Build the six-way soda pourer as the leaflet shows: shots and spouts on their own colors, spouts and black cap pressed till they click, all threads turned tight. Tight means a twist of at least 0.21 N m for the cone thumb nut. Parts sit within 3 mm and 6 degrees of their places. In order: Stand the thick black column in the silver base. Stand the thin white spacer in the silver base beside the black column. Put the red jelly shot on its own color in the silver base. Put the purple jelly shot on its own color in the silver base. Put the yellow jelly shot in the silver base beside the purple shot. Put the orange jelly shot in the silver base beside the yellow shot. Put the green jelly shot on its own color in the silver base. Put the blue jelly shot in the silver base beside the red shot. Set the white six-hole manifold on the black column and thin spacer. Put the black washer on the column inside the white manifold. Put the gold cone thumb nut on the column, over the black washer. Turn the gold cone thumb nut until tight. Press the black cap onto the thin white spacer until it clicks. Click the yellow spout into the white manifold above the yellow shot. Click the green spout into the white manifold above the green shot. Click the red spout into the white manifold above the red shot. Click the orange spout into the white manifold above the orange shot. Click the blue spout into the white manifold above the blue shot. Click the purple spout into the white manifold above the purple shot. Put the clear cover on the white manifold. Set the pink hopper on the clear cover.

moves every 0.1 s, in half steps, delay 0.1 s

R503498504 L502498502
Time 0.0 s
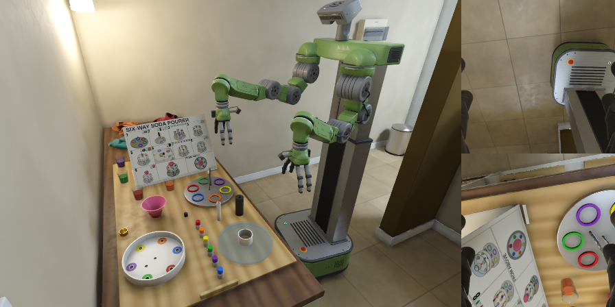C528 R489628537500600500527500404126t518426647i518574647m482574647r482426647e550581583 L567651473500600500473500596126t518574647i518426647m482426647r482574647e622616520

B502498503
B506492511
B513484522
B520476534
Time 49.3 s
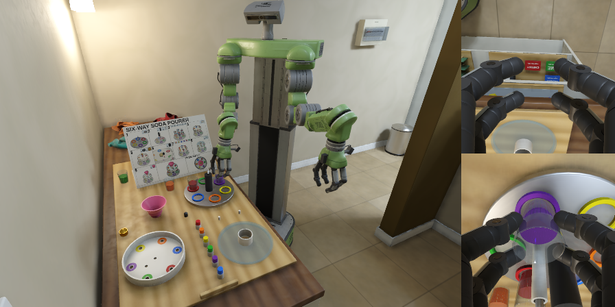C528 R485663507483598490551500414028t518479646i518522646m482523647r482479646e497626587 L586635440500600500542500409026t519521646i518479646m482479646r482522646e583593514

Rt500499500i500499500m500499500r500501500
Ri500501500m500501500r500499500
Rt500499500i500501500m500502500r500498500
Rt500498500i500502500m500502500r500498500
Rt500497500i500503500m500502500r500497500
R498500502t500494500i500506500m500505500r500495500
Ri500505500m500504500r500495500
Ri500502500
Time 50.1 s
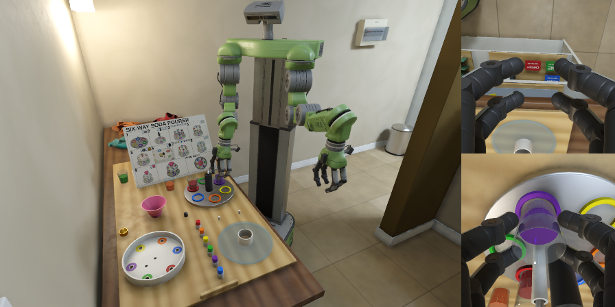C528 R484663507483598490551500414036t518474647i518527646m482526647r482475647e497626587 L586635440500600500542500409026t519521646i518479646m482479646r482522646e583593514

hold
R501484504
R499456504
R492428503502498500500
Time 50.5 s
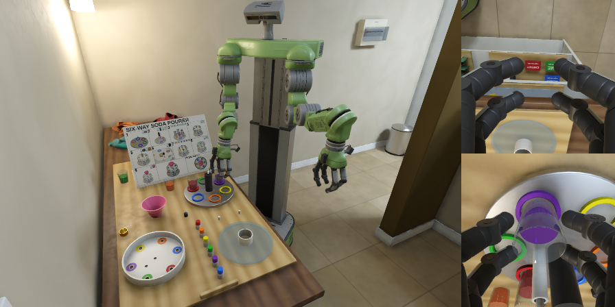C528 R484662507483598490551500414041t518471647i518529646m482529647r482471647e497625587 L586635440500600500542500409026t519521646i518479646m482479646r482522646e583593514

R482410501
R460412500502494500500t500498500i500502500m500502500r500498500
R429428501504490499500
R409442502504486499500
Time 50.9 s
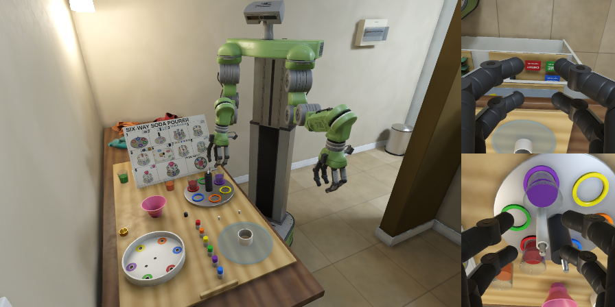C528 R480645507483598490553501415042t518471647i518529646m482529647r482471647e496615583 L586635440500600500542500409026t519521646i518479646m482479646r482522646e583593514

R400450506504486497500
R398454510504484497500
R401456514504484499500
R400456518504484499500
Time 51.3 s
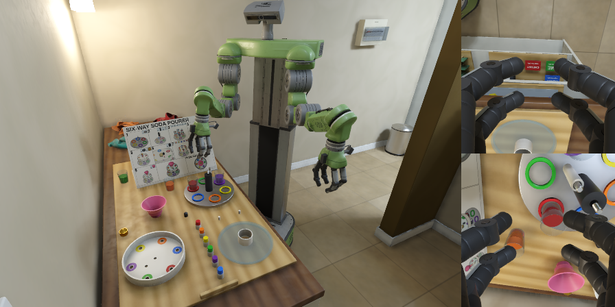C528 R459634507486599492562502422045t518469647i518531646m482531647r482469647e487605580 L586635440500600500542500409026t519521646i518479646m482479646r482522646e583593514

R400454522504484499500
R401454524504484499500
R403454527504484499500
R404456533504484499500
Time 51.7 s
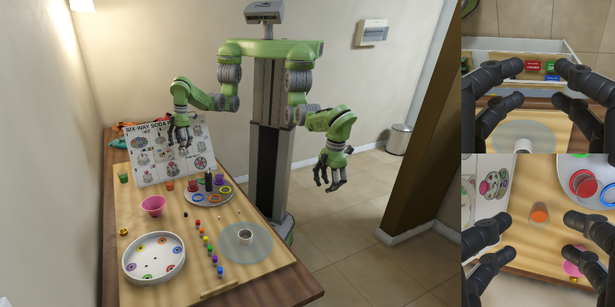C528 R438624511489599493571503430045t518469647i518531646m482531647r482469647e477595577 L586635440500600500542500409026t519521646i518479646m482479646r482522646e583593514

R405456537504482497500
R407454541504482497500
R408454547502484500500e445460499
R411456551502484500500
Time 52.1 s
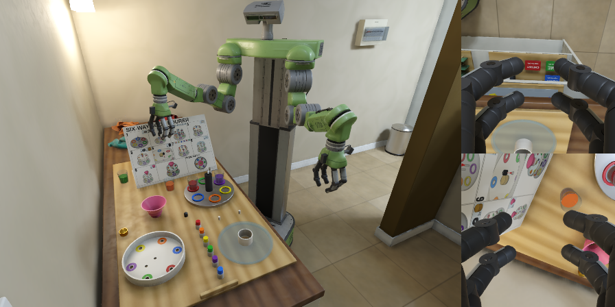C528 R415614519492600495581504441045t518469647i518531646m482531647r482469647e463582577 L586635440500600500542500409026t519521646i518479646m482479646r482522646e583593514

R411456555504482497500
R414460558504482497500e444462507
R415470562502484500500
R416482568502484500500
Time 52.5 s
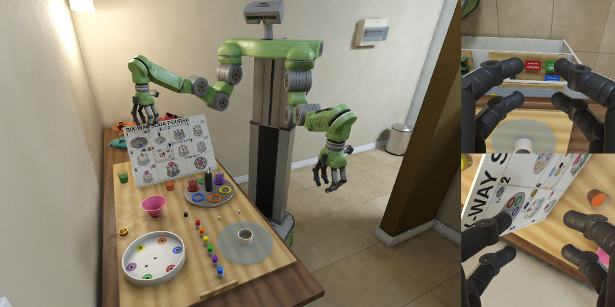C528 R398606529495600497587503451045t518469647i518531646m482531647r482469647e454574579 L586635440500600500542500409026t519521646i518479646m482479646r482522646e583593514

R418492572504482497500e444484519
R422506573504482497500e447498521
R430526572502484498500e455512523
R447554561502488500500e467532521
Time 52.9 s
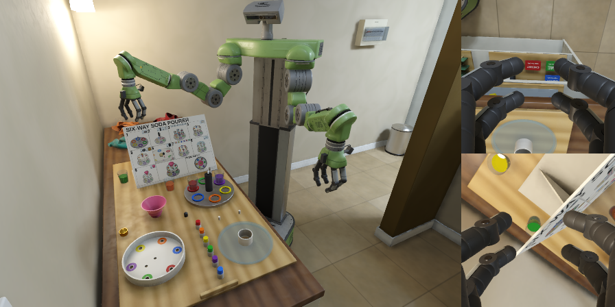C528 R380604544498600498593501463045t518469647i518531646m482531647r482469647e442570583 L586635440500600500542500409026t519521646i518479646m482479646r482522646e583593514

R462578544502492500500
R475596532500494500500
R482602525500494502500
R484606525500496502500
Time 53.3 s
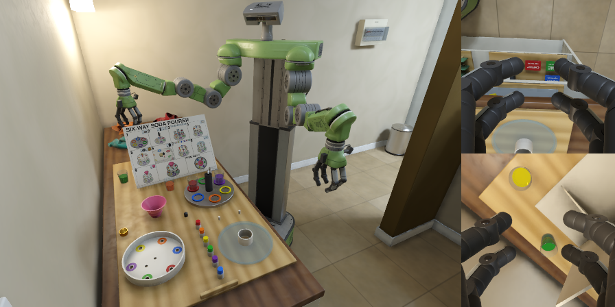C528 R370620555500600499595500470045t518469647i518531646m482531647r482469647e437581588 L586635440500600500542500409026t519521646i518479646m482479646r482522646e583594514

R485604523500496500500
R485604523500496500500e496558511 Le499498496
R486602525500496500500
R487590520500496500500
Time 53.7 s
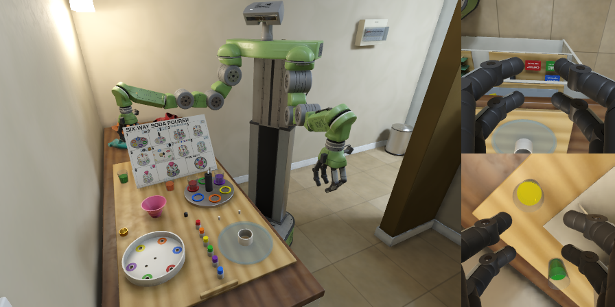C528 R366646560500600500596500474045t518469647i518531646m482531647r482469647e435599591 L586635440500600500542500409026t519521646i518479646m482479646r482522646e583593514

R490568516
R496542511
R499516506
hold
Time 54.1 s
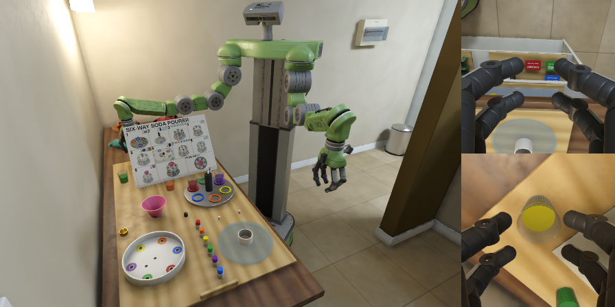C528 R364659563501600500597499475045t518469647i518531646m482531647r482469647e435603592 L586635440500600500542500409026t519521646i518479646m482479646r482522646e583593514

hold
hold
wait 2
R504498499
hold
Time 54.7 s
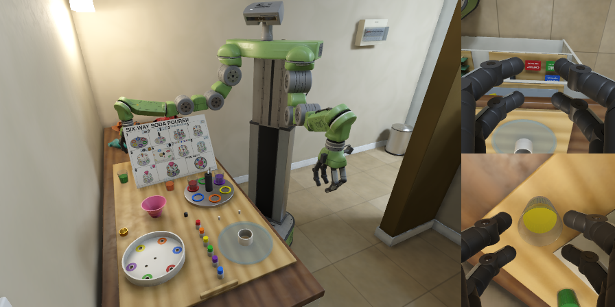C528 R364659563500600500597500475045t518469647i518531646m482531647r482469647e435604592 L586635440500600500542500409026t519521646i518479646m482479646r482522646e583593514

hold
hold
R505514503
R505530505500498500500
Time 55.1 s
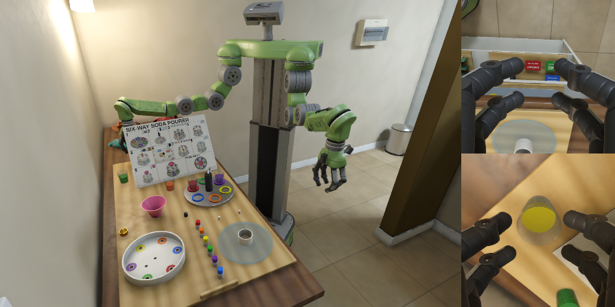C528 R364659563500600500597500475045t518469647i518531646m482531647r482469647e435604592 L586635440500600500542500409026t519521646i518479646m482479646r482522646e583593514

R503536504
R500530502
R502516502
hold
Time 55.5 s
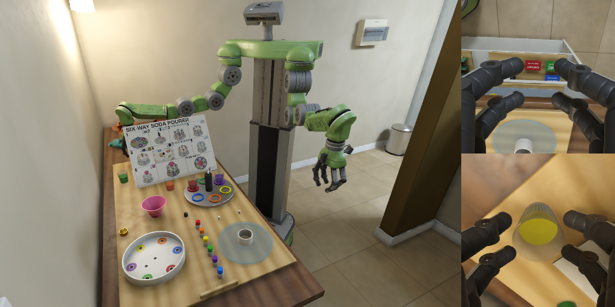C528 R364666563500600500597500476045t518469647i518531646m482531647r482469647e436607592 L586635440500600500542500409026t519521646i518479646m482479646r482522646e583593514

hold
Rt500503500i500498500m500497500r500503500
Rt500508500i500492500m500491500r500508500
Rt500512500i500488500m500488500r500512500
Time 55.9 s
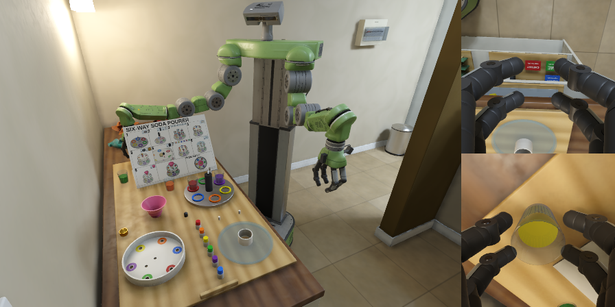C528 R364667563500600500597500476039t518473647i518528646m482528647r482472647e436608592 L586635440500600500542500409026t519521646i518479646m482479646r482522646e583593514

Rt500512500i500488500m500488500r500512500
Rt500502499i500498499m500497499r500503499
Rt500504498i500493497m500492497r500506497
R502500502t500507496i500488495m500487494r500511495
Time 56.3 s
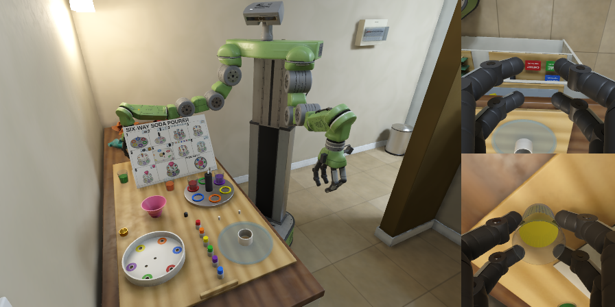C528 R364667563500600500597500476029t518478647i518523647m482522647r482478647e436607592 L586635440500600500542500409026t519521646i518479646m482479646r482522646e583593514

Rt500506498i500492498m500491497r500508498
Rm500493498r500507498
hold
hold
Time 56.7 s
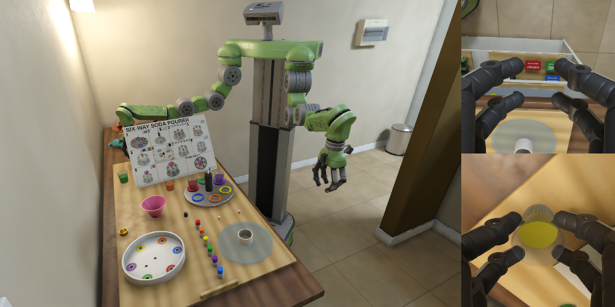C528 R364667563500600500597500476027t518479646i518522646m482521646r482478646e436608592 L586635440500600500542500409026t519521646i518479646m482479646r482522646e583593514

R502470502
R502438502
R502412502
R502400498
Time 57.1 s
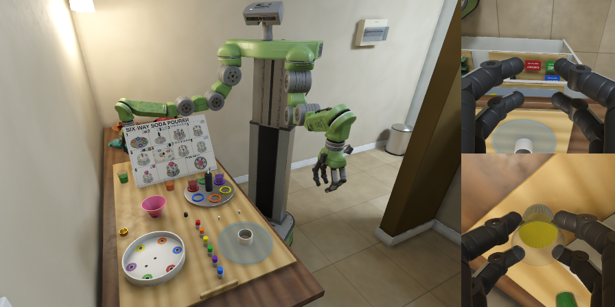C528 R364659563500600500597500476027t518479646i518522646m482521646r482478646e436605592 L586635440500600500542500409026t519521646i518479646m482479646r482522646e583593514

R498392488500498500500t500506498i500491497m500491497r500509497
R497394480502494500500t500507498i500489497m500489497r500511497
R497396470502490500500t500508497i500489496m500489496r500511496
R498398464500488500500
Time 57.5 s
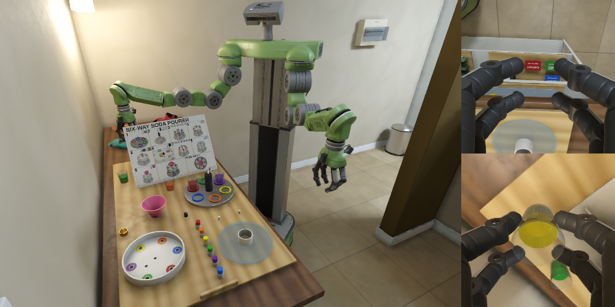C528 R363636560499600500598501479027t519479646i518522646m482521646r482479646e433592590 L586635440500600500542500409026t519521646i518479646m482479646r482522646e583593514

R500400462500488498500
R502398461500488498500i500489497r500511497
R504396461500488500500e485420472
R508400460500488502500e489430469 Le500500498
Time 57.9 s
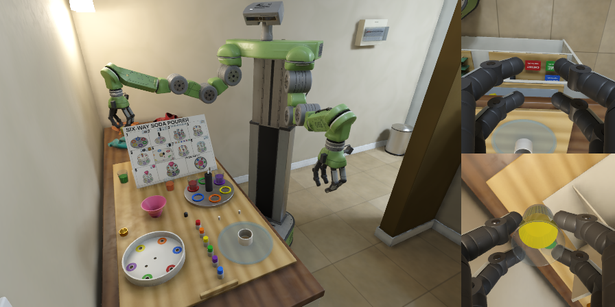C528 R363612550500600500599500489026t519479646i518522646m482521646r482479646e430569583 L586635440500600500542500409026t519521646i518479646m482479646r482522646e583593514

R513406455498486500500t500504499i500493498m500493498r500507498
R520416448498484500500t500505499
R534444436500480500500t500506498i500491497m500491497r500509497
R549474425500474502500t500506498i500493498m500493498r500508498
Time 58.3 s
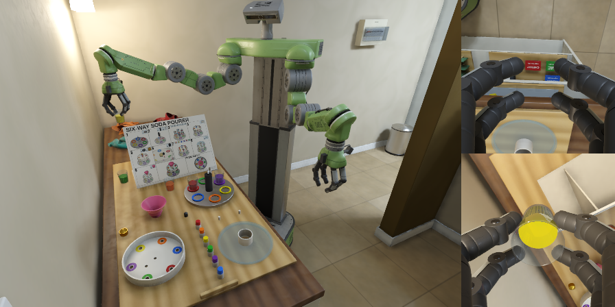C528 R366596540500600500600500499027t519478646i518522646m482521646r482479646e429557578 L586635440500600500542500409026t519521646i518479646m482479646r482522646e583593514

R565498423498472500500t500505498r500507498e529516455
R576512427498474500500
R583522436500476500500
R586524444500476500500
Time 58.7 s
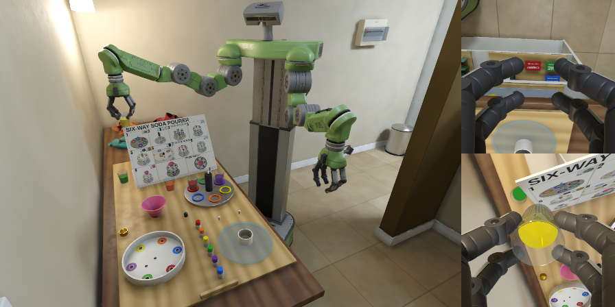C528 R380596523500600500598500519027t519478646i518522646m482521646r482479646e436557570 L586635440500600500542500409026t519521646i518479646m482479646r482522646e583594514

R590530451500478500500
R592532457500480498500
R593530461500482498500
R595530463500482498500t499507498i501491497m501491497r501509497
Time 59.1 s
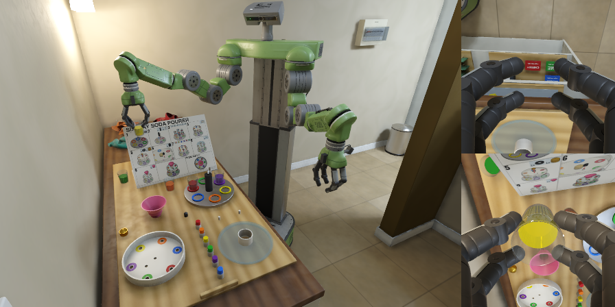C528 R401603510499600500593501536027t519478646i518522646m482521646r482479646e451567565 L586635440500600500542500409026t519521646i518479646m482479646r482522646e583594514

R598530466500482498500t499508498i501490497m501490497r501511497
R597530471500484500500i501489497m501489497
R597530473500484500500t500506498i501491497m501491497r501509497
R599530474500484498500t500507498i501490497m501490497r501510497
